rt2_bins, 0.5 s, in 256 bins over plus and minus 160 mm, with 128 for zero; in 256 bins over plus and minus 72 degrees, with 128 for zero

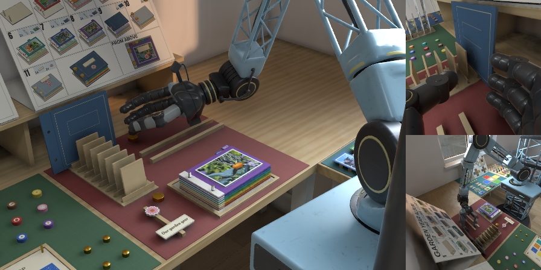R 714 107 79, 30 92 -25, 90 -36 -24, 40, tips 0 -33 176, 30 30 178, 0 30 178, -30 31 178. Camera -335 735 747, 68 -54 -50, -62 -78 0

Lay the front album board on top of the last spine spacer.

0 152 128 126 140 115 137 188 128 128 128 128 128 128 128 128 128 128 128 128
